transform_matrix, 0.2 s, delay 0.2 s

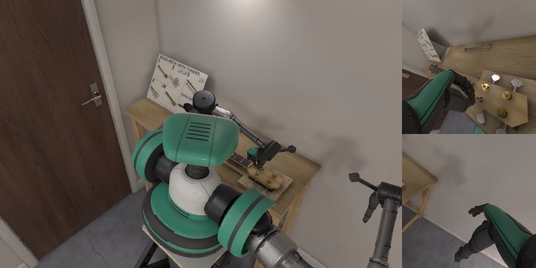R 423 -459 1086, 0 -1 -100, 100 1 0, 96, tips 15 -11 123, 24 105 124, 6 105 125, -10 40 66, -21 39 59. L 429 -13 968, -1 1 -100, -60 -80 0, 8, tips 16 -36 125, 24 -57 125, 5 -61 127, -10 -43 56, -22 -42 51. Base. Camera -370 -400 1890, 56 51 -65, 68 -73 0
right matrix: -0.008 1.000 0.005 0.423 1.000 0.008 -0.006 -0.459 -0.006 0.004 -1.000 1.086; gripper: 0.096; thumb: 0.015 -0.011 0.123; index: 0.024 0.105 0.124; middle: 0.006 0.105 0.125; ring: -0.010 0.040 0.066; little: -0.021 0.039 0.059
left matrix: 0.799 -0.601 -0.013 0.429 -0.601 -0.799 0.009 -0.013 -0.016 0.001 -1.000 0.968; gripper: 0.008; thumb: 0.016 -0.036 0.125; index: 0.024 -0.057 0.125; middle: 0.005 -0.061 0.127; ring: -0.010 -0.043 0.056; little: -0.022 -0.042 0.051
base: 0.000 0.000 0.000

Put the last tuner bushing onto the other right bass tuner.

right matrix: -0.008 1.000 0.005 0.423 1.000 0.008 -0.007 -0.459 -0.007 0.005 -1.000 1.086; thumb: 0.015 -0.012 0.123; index: 0.023 0.106 0.124; middle: 0.006 0.106 0.125
left matrix: 0.799 -0.602 -0.001 0.428 -0.602 -0.799 0.008 -0.017 -0.006 -0.006 -1.000 0.959; gripper: 0.000; thumb: 0.015 -0.051 0.119; index: 0.023 -0.054 0.124; middle: 0.005 -0.048 0.121; ring: -0.010 -0.042 0.056
